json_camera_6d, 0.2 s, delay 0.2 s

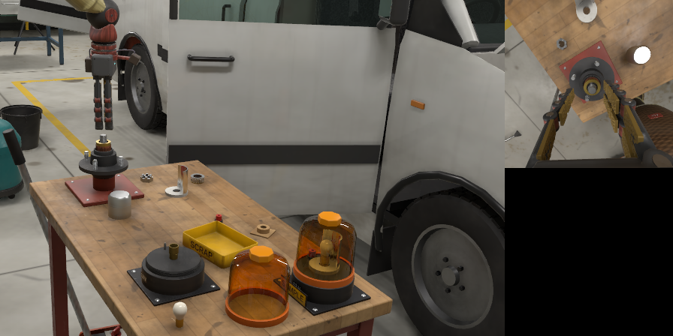R -391 -132 1755, -5 93 36, 5 36 -93, 54. Camera 723, 7 -93 -35
{"arm": {"position": [-0.391, -0.132, 1.755], "rotation": [0.997, 0.029, 0.070, 0.054, 0.362, -0.930], "gripper": 0.054}}

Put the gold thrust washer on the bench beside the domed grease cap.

{"arm": {"position": [-0.400, -0.094, 1.764], "rotation": [0.997, 0.039, 0.073, 0.055, 0.355, -0.933], "gripper": 0.054}}
